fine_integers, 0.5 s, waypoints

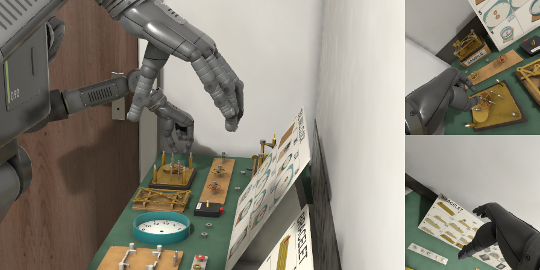R 428 -371 434, 0 0 -100, 100 0 0, 96, tips 15 -12 123, 21 106 124, 4 106 125, -13 107 122, -28 104 102. L 276 549 91, 5 5 -100, -99 -15 -6, 4, tips 16 -33 124, 16 -60 125, 7 -43 70, -10 -41 62, -21 -40 56. Base. Camera 540 -1077 621, -12 95 -28, 99 13 2
42779,-37116,43442,-22217,-22180,-15,9600,1494,-1206,12306,2112,10565,12424,395,10632,12532,-1255,10668,12163,-2815,10436,10223,27636,54899,9123,-23302,20021,-101,411,1607,-3273,12402,1618,-6026,12504,650,-4341,6964,-1001,-4123,6171,-2147,-3996,5582,0,0,0

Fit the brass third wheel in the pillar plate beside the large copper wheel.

42959,-37040,43403,-22206,-22169,-9,9600,1492,-1200,12307,2112,10562,12425,393,10631,12533,-1256,10666,12164,-2816,10434,10224,37744,57096,8963,-23602,19911,-615,596,1595,-3220,12400,1585,-6192,12509,653,-4304,7396,-999,-3978,6558,-2135,-3892,5848,-18,-3,-1
